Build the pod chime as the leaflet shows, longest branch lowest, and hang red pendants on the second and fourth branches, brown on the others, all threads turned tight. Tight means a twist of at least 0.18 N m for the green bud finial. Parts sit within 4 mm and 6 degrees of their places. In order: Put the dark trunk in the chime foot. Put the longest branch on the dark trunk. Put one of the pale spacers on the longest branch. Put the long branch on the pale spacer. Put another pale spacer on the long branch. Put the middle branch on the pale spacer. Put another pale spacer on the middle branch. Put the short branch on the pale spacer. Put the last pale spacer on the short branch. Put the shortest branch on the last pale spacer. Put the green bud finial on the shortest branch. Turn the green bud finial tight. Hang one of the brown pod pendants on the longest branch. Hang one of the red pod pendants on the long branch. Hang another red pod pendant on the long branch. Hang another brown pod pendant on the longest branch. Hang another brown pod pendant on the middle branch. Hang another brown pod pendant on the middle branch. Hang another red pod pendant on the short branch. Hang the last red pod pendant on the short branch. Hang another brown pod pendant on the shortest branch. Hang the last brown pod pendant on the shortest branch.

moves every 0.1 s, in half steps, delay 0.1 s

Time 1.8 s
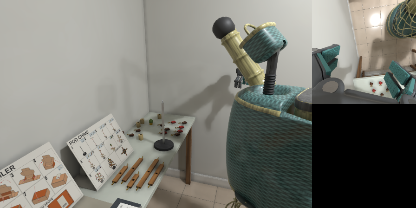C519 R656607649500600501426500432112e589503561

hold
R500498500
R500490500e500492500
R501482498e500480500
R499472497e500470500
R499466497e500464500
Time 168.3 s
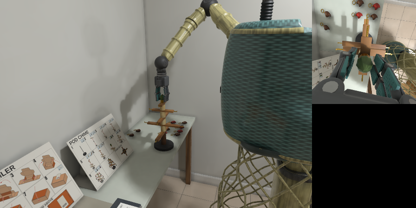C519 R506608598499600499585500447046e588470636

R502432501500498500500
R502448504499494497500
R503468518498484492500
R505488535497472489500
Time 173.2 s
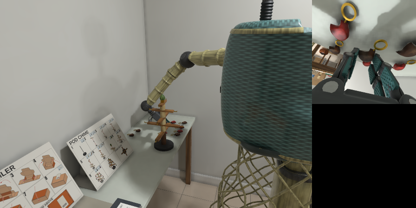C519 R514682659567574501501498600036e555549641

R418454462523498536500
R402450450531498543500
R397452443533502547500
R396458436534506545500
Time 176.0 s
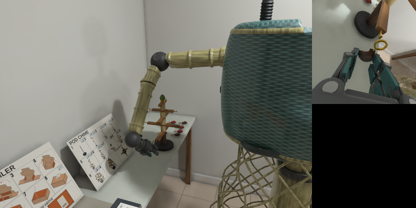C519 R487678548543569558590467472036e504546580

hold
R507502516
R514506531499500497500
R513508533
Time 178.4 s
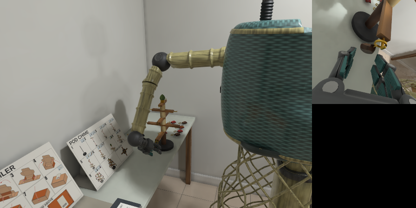C519 R490681556545569558590466472050e506548585

hold
hold
hold
hold
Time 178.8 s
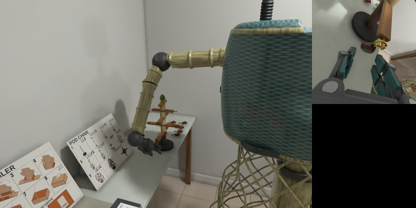C519 R490681556545569558590466472050e506548585

hold
R486478480
R471456467
R458440476498496499500
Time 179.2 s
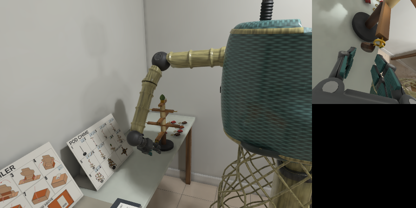C519 R487677553544569558590466472050e505545583

R455434502494492499500
R447428539489488496500
R445426572485484494500
R447430592481480493500
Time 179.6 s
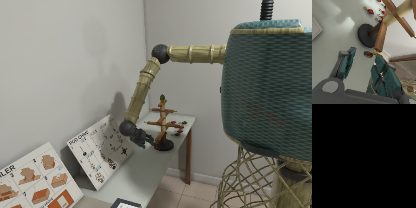C519 R476662560542572556591461482050e507533588

R451436601476476493497
R459448610474474492500
R465458616473474491500
R474470621471472490500
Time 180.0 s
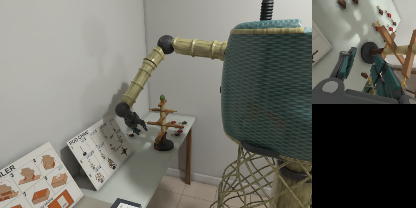C519 R467650583536579549589455507047e518523605

R484480624468470488500
R500496625463468488500
R512512623459466488500e581524591
R529532618456464488500e589538590
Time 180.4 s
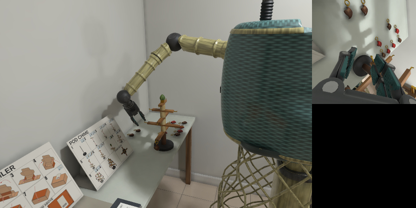C519 R466649609535587534579453540047e534524624

R543544610453466489500
R558556596453466489500
R569564581453466489500
R580570569453468489500
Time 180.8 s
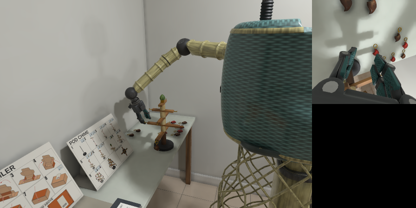C519 R478660631537592511561467572047e552535640

R586570559453470489500
R592566549455472490500
R590556540458474492500
R574540529466478494500
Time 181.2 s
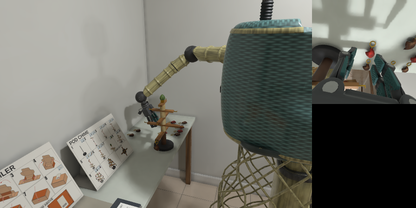C519 R497674642544589489542490590047e566548648

R552526518477484496500
R527512506488492497500
hold
hold
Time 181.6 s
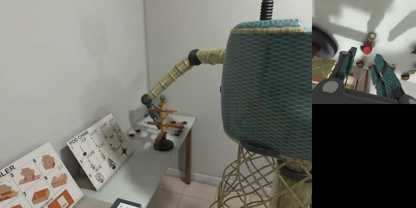C519 R504678645547587482536500593047e570552649

hold
hold
hold
R515518495
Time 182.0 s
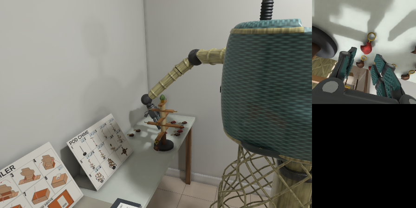C519 R504678645547587482536500593047e570552649

R528536491
R531546490
R521542491
R513538494500502500500
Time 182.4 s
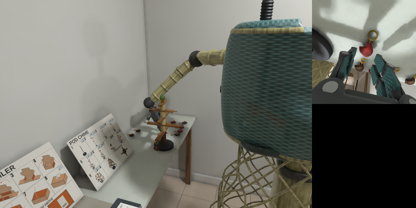C519 R510687643547587482536500593047e571556649

R506528497
R504516498
hold
hold
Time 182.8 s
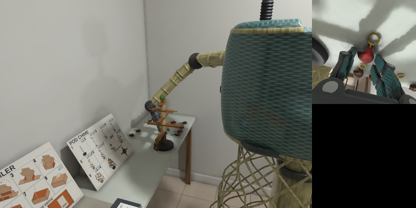C519 R511691643547587482537500593047e571558649

R500498500500500500489
hold
R500500500
hold
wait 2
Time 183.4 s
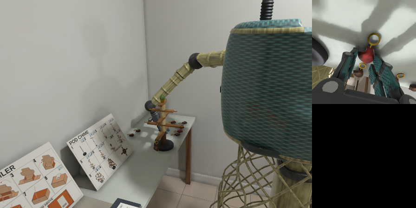C519 R511691643547587482537500593038e571558649

R499474497
R500450500502498501500
R505442515507496511500
R516452525514494520500
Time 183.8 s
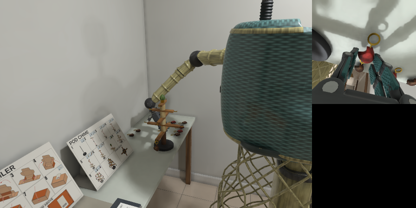C519 R511683644544588484535499594038e575551651

R527454537521492531500e594440538
R533452540530492540500
R542454531533492547500
R545456514531492550500
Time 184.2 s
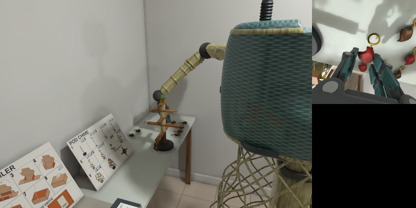C519 R518673652518598506531489594038e598538659

R546466492527494550500
R545474478523496548500
R545482462521498544500
R543488446516498544500
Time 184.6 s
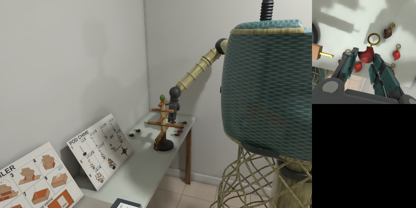C519 R527667648482596523533484593038e627537662

R542492434513498545500
R540496426512498544500
R537500420509498540500
R534504413508496539500
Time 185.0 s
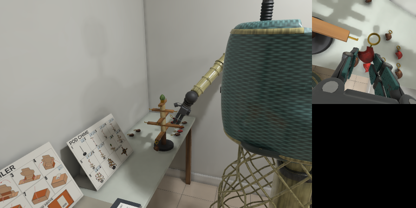C519 R536666632454583530536487592038e646545660

R530508409505496540500
R526508402504494541500
R526510395504494541500
R524510391506494542500e451558502
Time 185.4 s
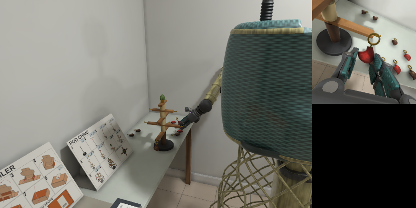C519 R542667611430565530536495593038e648553659

R518510388507492543500e416568502
R515510386509490544500e394584496
R510508402509492540500
R508508426508494530500
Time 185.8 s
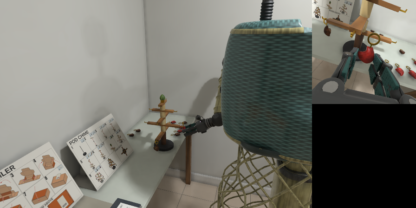C519 R546668588412539528531501595038e630569658

R504506456508496518500
R501504482
R499502497501500503500
hold
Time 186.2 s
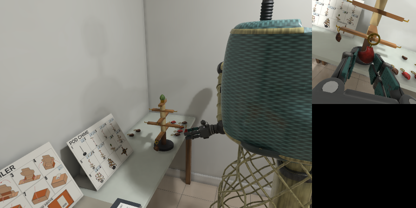C519 R546669583409530528529501596038e625576657

hold
R490502501501500498500
R473502503504500498500
R466502506504500498500
